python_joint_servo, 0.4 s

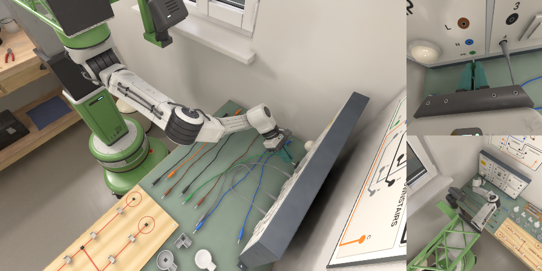R joints 2 84 -122 82 31 -65 -67, 980 311 937, 77 -1 -64, -1 -100 0, 10. Torso joints 472. Base. Camera 994 -226 1691, -39 43 -81, 76 65 -2
arm.servo_j([0.033, 1.466, -2.134, 1.435, 0.535, -1.137, -1.175])
arm.gripper.move(0.010)
torso.move(0.472)
base.move(0.000, 0.000, 0.000)

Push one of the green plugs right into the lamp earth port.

arm.servo_j([0.026, 1.462, -2.133, 1.404, 0.541, -1.117, -1.187])
arm.gripper.move(0.000)
